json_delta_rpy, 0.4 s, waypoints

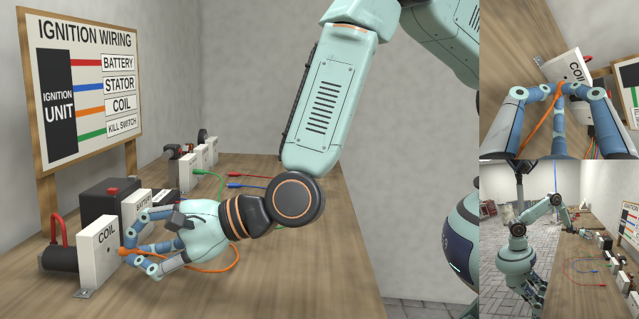R 606 299 47, 93 0 -38, 19 -86 47, 9, tips 0 -13 144, 10 6 144, -10 6 144. Base. Camera 363 813 317, 16 -96 -23, -99 -17 0

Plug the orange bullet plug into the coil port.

{"arm": {"position": {"x": 10.1, "y": 0.0, "z": 0.2}, "rotation": {"roll": 0.4, "pitch": 1.1, "yaw": 0.2}, "grip": 0.00, "thumb": {"thumb_x": 0.0, "thumb_y": 16.4, "thumb_z": -9.4}, "index": {"index_x": -17.8, "index_y": -10.9, "index_z": -12.5}, "middle": {"middle_x": 20.4, "middle_y": -14.4, "middle_z": -15.4}}}
